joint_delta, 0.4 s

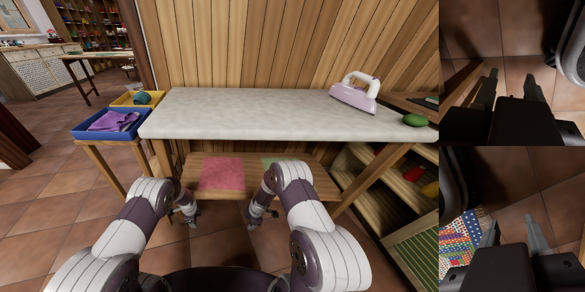R joints -3 18 54 94 23 12 -110, 374 -152 386, 3 7 -100, 100 0 3, 44. L joints -9 3 79 74 8 21 -89, 379 134 389, 4 -7 -100, -100 0 -4, 44. Torso joints 274. Base. Camera 28 15 1164, 78 -1 -62, 0 -100 1

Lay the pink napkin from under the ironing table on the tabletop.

R500488500505490506511500 L502487503502497509502500 T479 B500500500
